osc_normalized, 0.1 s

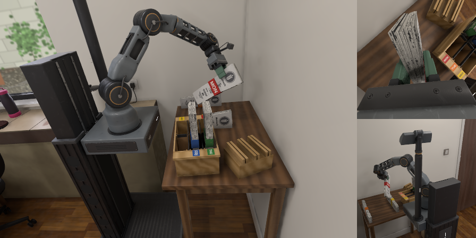R 530 230 293, 37 -52 -77, -53 -80 28, 27. Base. Camera 437 -743 606, -15 86 -49, 99 10 -12

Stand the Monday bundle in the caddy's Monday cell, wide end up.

[0.010, -0.106, 0.086, -0.106, -0.118, -0.119, 0.54, 0.000, 0.000, 0.000]
